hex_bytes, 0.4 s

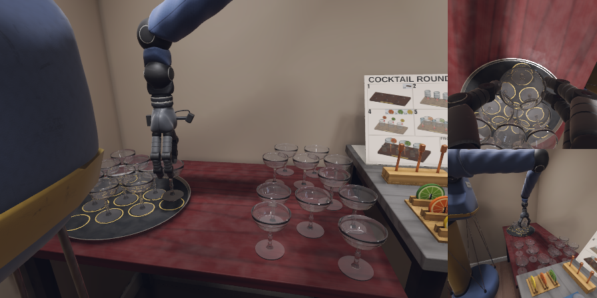R -174 306 731, 0 100 0, -5 0 -100, 80, tips 0 -53 176, 15 49 178, -15 50 178. Camera 446, -1 34 94, 100 3 0

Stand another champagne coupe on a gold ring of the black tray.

7F37F38FC81A8027FE928800800800800800800800800800
